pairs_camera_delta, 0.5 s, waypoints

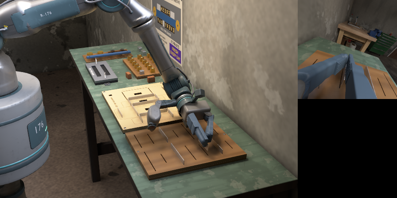R 166 120 1178, 29 64 -71, -95 11 -30, 1. Base. Camera 651, -3 -91 -42

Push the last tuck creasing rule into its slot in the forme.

position x=-39 y=-89 z=+147 rotation rx=+1.3 ry=+0.5 rz=-0.1 grip=-1 | base forward=+0 left=+0 turn_left=+0.0
